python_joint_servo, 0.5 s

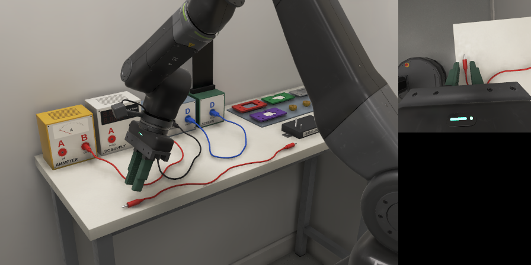R joints -16 46 83 33 49 -96, 557 181 57, 0 42 -91, 100 1 0, 22. Torso joints 456. Camera -175 514 535, 75 -51 -42, -57 -82 0
arm.servo_j([-0.282, 0.800, 1.448, 0.567, 0.854, -1.670])
arm.gripper.move(0.022)
torso.move(0.456)

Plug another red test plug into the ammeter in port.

arm.servo_j([-0.280, 0.872, 1.451, 0.606, 0.792, -1.728])
